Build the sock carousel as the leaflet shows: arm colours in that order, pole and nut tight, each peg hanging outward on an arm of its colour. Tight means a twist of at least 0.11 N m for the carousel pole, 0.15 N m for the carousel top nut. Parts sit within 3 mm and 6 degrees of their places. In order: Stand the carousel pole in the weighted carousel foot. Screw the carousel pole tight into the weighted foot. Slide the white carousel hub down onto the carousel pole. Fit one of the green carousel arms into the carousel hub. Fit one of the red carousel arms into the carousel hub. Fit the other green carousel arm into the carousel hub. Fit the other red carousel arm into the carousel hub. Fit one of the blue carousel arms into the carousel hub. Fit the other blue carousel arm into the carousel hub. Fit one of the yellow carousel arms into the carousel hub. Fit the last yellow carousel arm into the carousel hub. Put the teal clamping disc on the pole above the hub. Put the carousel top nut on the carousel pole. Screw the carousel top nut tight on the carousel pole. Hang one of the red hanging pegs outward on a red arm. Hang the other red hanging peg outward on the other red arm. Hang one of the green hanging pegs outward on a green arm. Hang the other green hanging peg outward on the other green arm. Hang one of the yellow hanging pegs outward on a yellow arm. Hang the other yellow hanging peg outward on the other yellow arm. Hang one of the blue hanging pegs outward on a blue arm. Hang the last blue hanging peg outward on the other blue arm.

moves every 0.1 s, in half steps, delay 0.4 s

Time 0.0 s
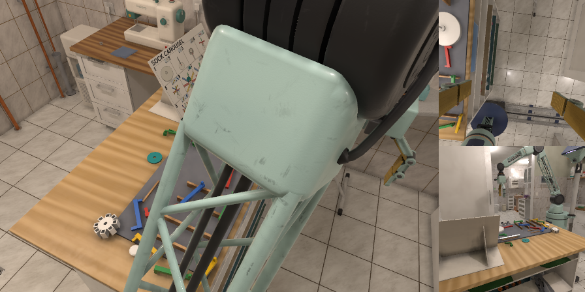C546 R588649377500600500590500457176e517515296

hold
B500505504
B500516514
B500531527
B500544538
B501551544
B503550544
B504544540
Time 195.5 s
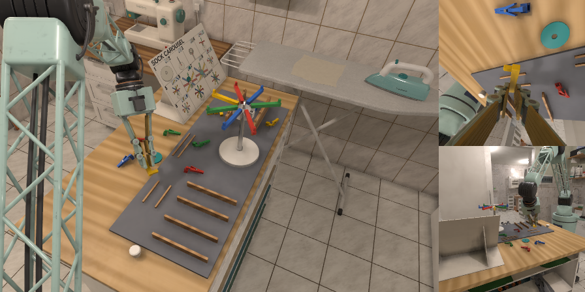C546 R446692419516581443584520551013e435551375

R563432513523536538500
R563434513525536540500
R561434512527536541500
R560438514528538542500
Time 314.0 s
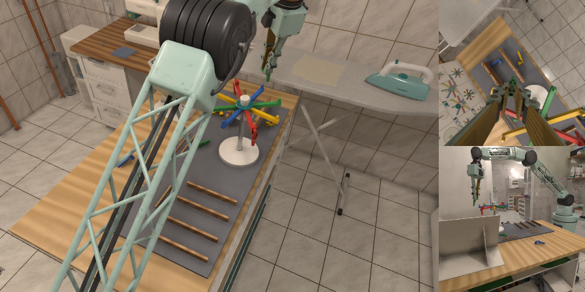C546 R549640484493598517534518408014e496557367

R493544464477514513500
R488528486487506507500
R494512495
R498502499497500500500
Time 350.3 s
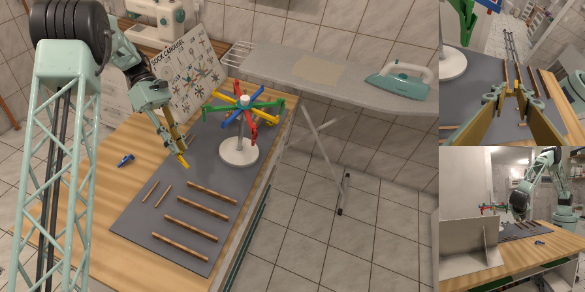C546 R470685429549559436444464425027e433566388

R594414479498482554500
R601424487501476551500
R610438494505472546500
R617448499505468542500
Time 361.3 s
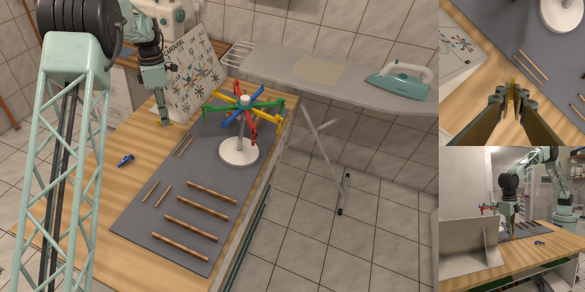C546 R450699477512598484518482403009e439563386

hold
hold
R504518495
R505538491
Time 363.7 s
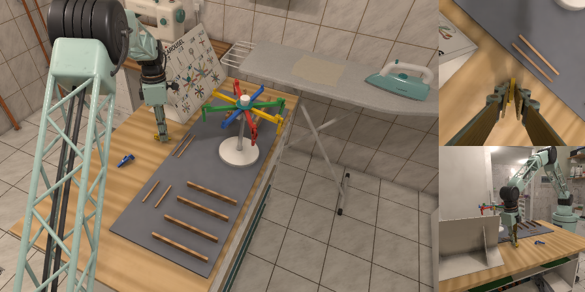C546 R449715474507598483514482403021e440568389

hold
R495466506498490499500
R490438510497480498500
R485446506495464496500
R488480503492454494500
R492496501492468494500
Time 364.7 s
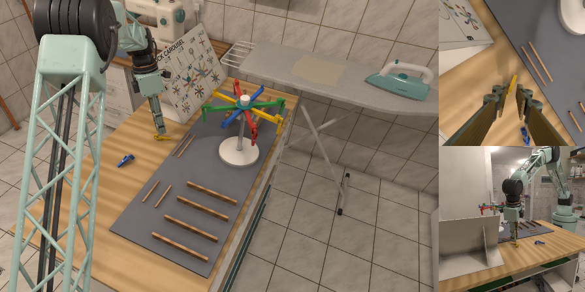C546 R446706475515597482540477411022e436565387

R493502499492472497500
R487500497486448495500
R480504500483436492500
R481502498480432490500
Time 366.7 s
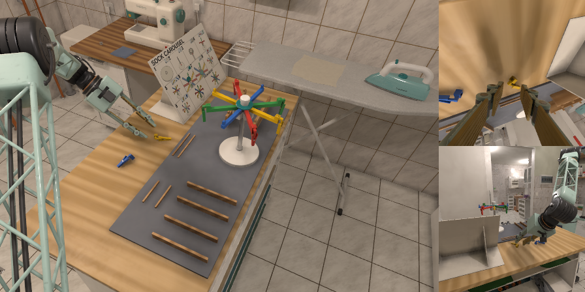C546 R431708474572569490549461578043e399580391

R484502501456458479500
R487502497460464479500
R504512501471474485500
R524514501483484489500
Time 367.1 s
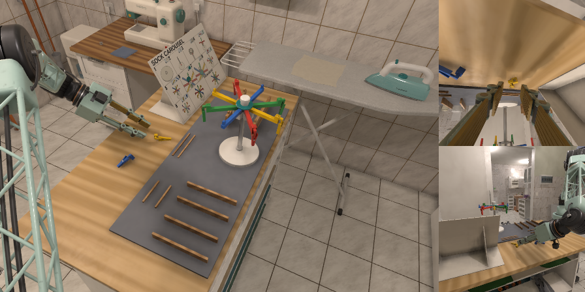C546 R427708474582557497511488599043e390584391

R522512502
R506506499498498499500
hold
hold
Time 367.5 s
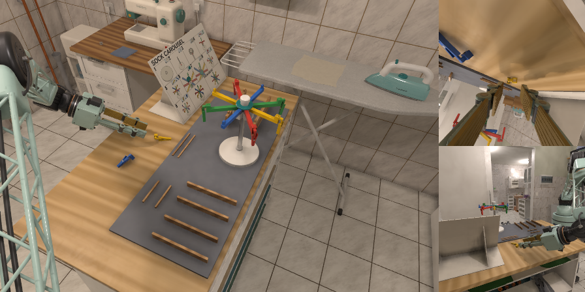C546 R426709474588547504488513598043e383588391

R519510502
R534520501
R539522502
R529514502500498500500
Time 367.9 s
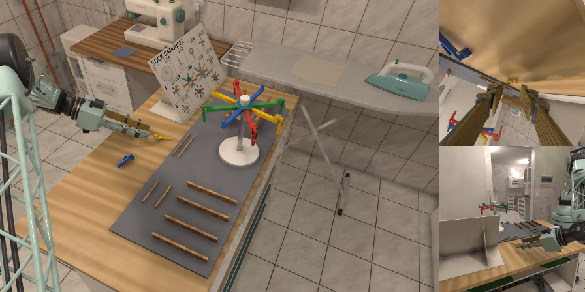C546 R429710474589545506485517597043e384589392

R516508499
hold
hold
hold
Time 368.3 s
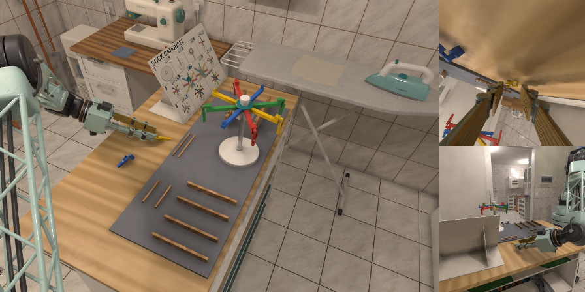C546 R434714475589545505486517598043e387590393

R499500502500500500460
R500500500500500500460
R500500500500500500460
R500500500500500500469
hold
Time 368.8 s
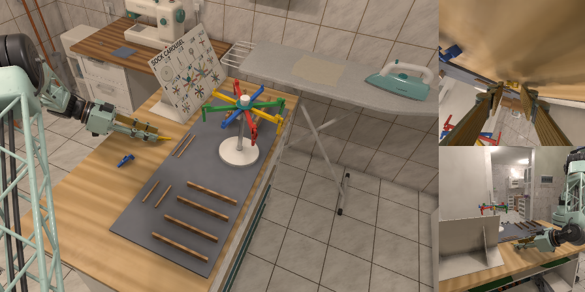C546 R436715475589545506485517597043e388590394

R500500500
hold
hold
R494462498506504505500
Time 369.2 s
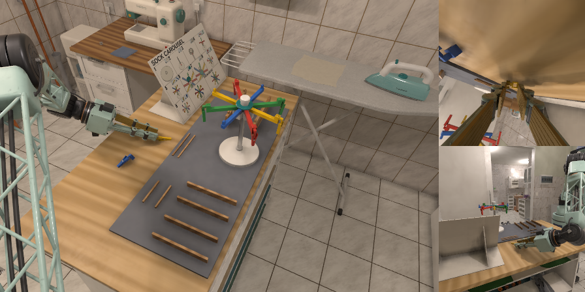C546 R436715475589545506485517597027e388590394

R491426498513512510500
R506418495523522520500
R532434497532530527500
R552442495538538529500
R556444496542542530500
R559448495542544530500
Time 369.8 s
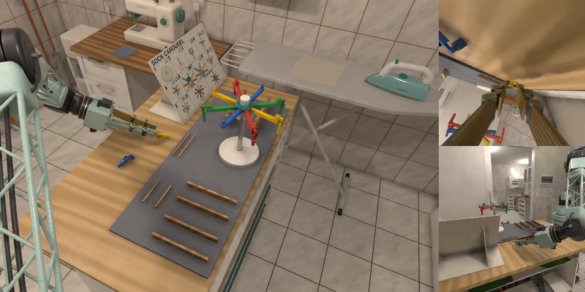C546 R435707474588547506488511599027e389584391

R559446495542546530500
R558446497542546530500
R558446497541546529500
R558446497539548528500
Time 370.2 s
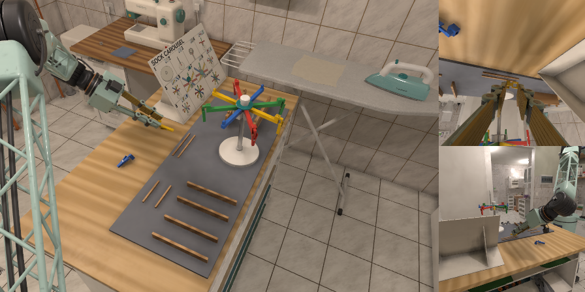C546 R444694474577563500514483598027e403567384

R556446496539548528500
R555446497539548525500
R556446496539550525500
R556448496538552527500
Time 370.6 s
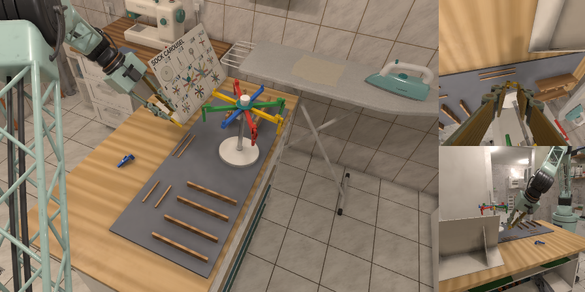C546 R457682473561579498552462576027e420552376

R558448497536552525500
R557446498536550525500
R557446498534552524500
R556444496533552526500
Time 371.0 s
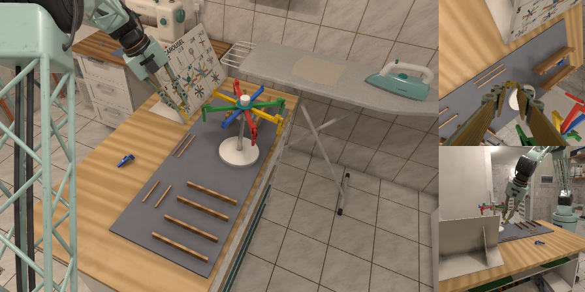C546 R469670472545589503582457538027e434540365

R556446496533552526500
R555450494530550523500
R550458498527544521500
R536482500519532515500
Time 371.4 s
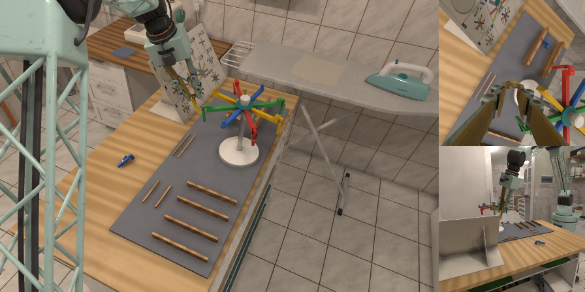C546 R482659471531594513595470491027e446531353

R521504499513520510500
R510512500
hold
hold
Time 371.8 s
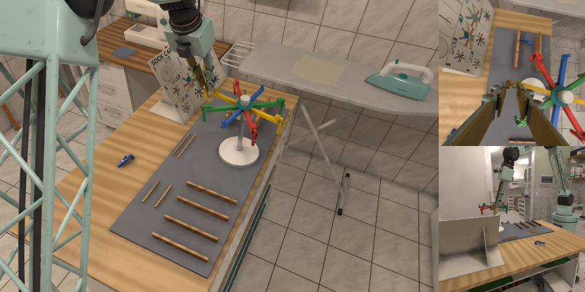C546 R493648471521595525587494452027e455524342

hold
hold
R498502499500502500500
R497506500
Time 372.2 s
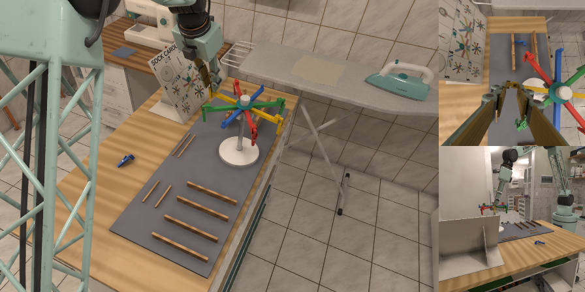C546 R496649471519594529583501444027e457523341

R499508502
R500510500
R500512500
R500512500
R500512500
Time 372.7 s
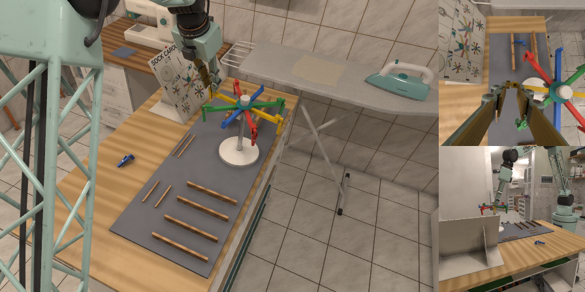C546 R496649471519594528582500443027e456523341

R498510499
R500510500
R500510500
R500506500
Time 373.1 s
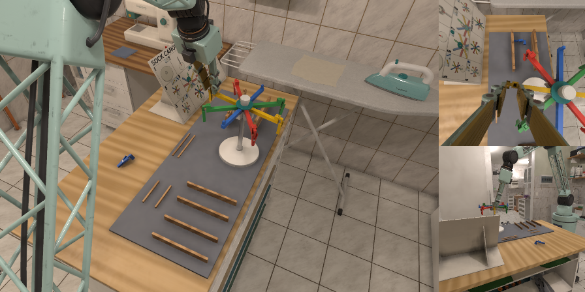C546 R496652471519594528582500443027e457524342

hold
hold
R500502500500500500514
R500502500500500500513
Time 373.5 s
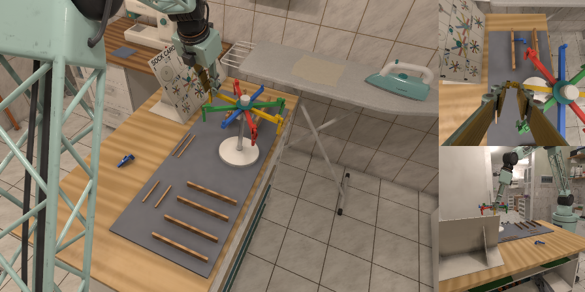C546 R496654471519594528582500443027e457524343

hold
hold
hold
hold
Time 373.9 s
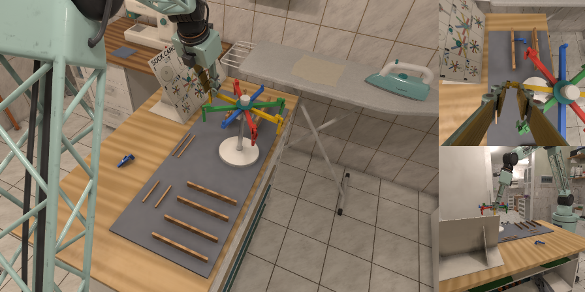C546 R496654471519594528582500443028e457524343

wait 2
R483480489496502502500
R463468479489504507500
R443494476482506514500
R431544482473508522500
R417580486465510529500
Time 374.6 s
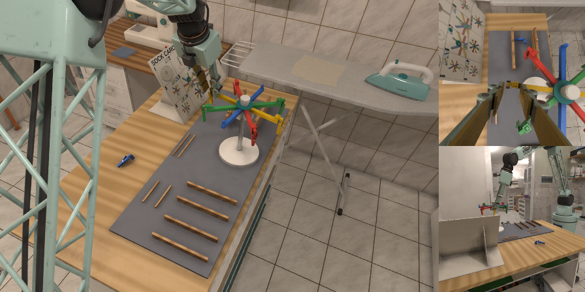C546 R496654470519594528582500443040e457525343

R408588482461510533500
R404594484460510535500
R405594482459508537500
R408592485458506538500
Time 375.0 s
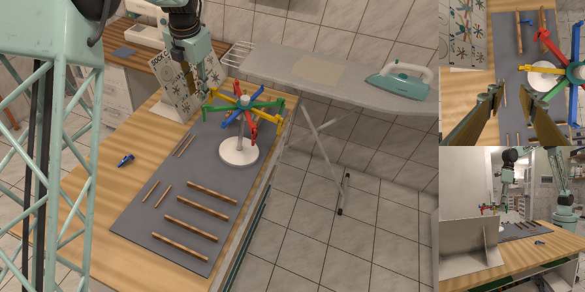C546 R483657466509599513579501439040e455526346

R412590483459506539500
R415586485462506539500
R419580483463504537500
R423578486463502537500
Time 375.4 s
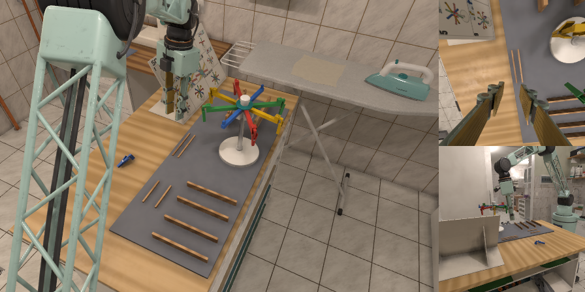C546 R465674462489599488575500434040e456542366

R424578487463502537500
R429572483469502534500
R440564476478502526500
R454548475487502517500
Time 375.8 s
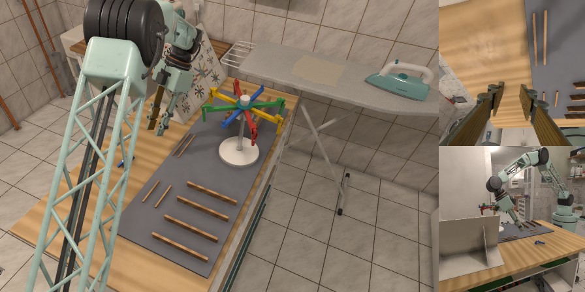C546 R444693458463584460573499431040e458566386

R478526486
R495508496
hold
R500500500500502500500
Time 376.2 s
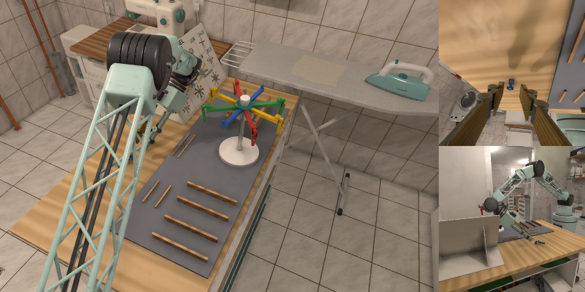C546 R431706455450567446573499431040e459589400

hold
R500500500
R495506496
R487518485
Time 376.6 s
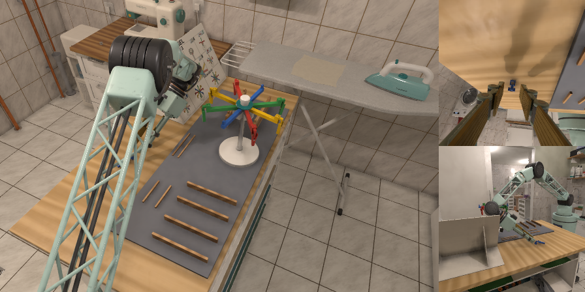C546 R428710453447564444572500431040e459592402

R480526477
R480524480
R485516486
R493508492
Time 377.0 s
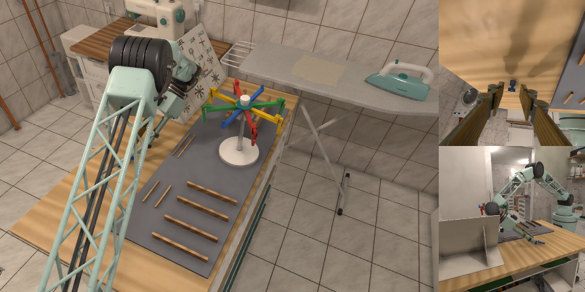C546 R428711452446564445572500430040e459592402

hold
hold
R500500500
R500500500500500500460
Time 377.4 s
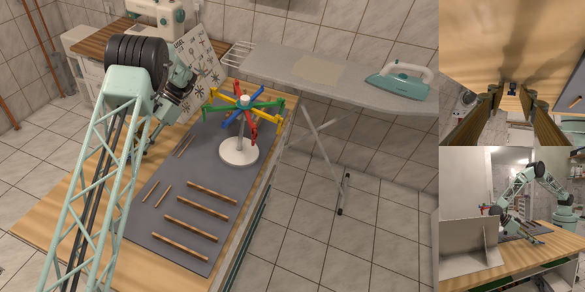C546 R424715448446563444572500430040e457591401

hold
hold
hold
hold
hold
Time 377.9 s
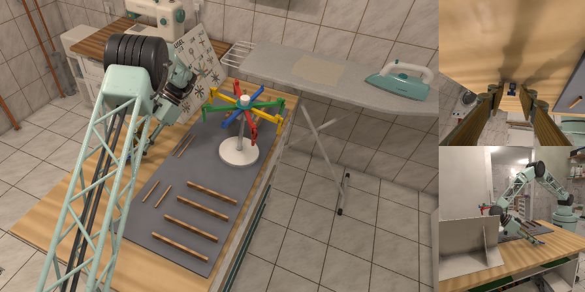C546 R424715448446564445572500430036e457591401

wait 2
R513480513
R530458526501500498500
R554432532506500495500
R569420525512502491500
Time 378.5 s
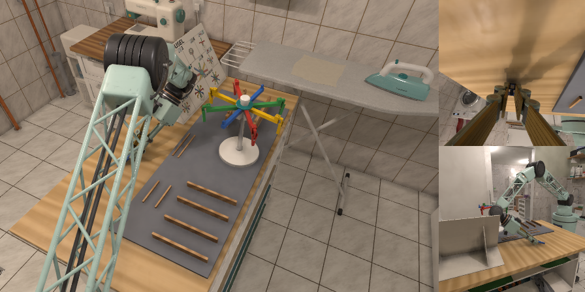C546 R424715448446564445572500430014e457591401

R576424503518502483500
R572438482522502479500
R569444473524500476500
R570444471526498472500
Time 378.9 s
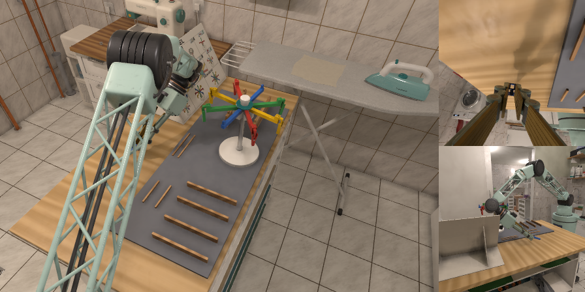C546 R432704454448567447572500430014e459588400

R572440469526498472500
R574440469528498471500
R576440470528496471500
R577438469529494469500
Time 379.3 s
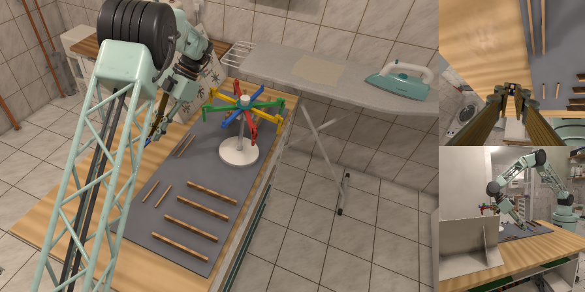C546 R448691450456581460570503429014e464567386

R580436468529494469500
R581434467529494469500
R585432465530494468500
R588430465530492468500
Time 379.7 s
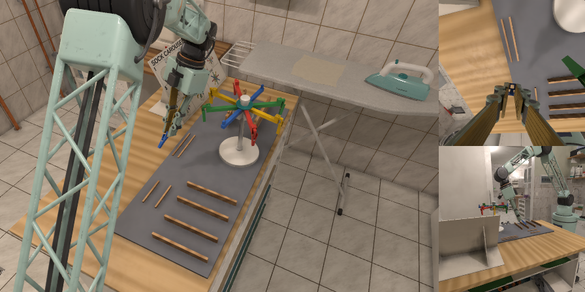C546 R465678444473594479571505430014e463543365

R591426461533492467500
R591426464533492467500
R588428465530492468500
R568456471522494474500
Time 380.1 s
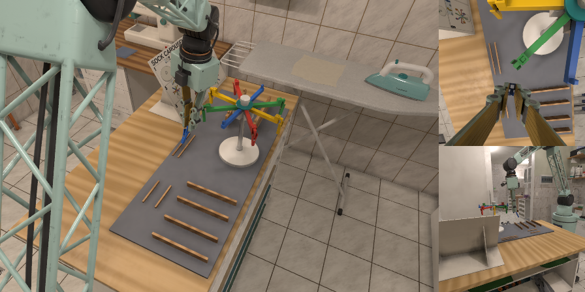C546 R480666438490600498575506434014e461524340

R542488482513496483500
R521506493506498489500
hold
hold
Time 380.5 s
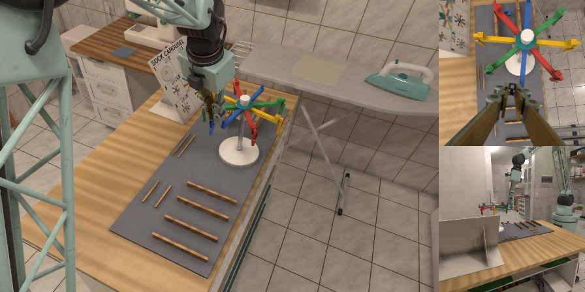C546 R502649429512596524580505441014e458510314

hold
hold
R500502500
R500506500500498500500
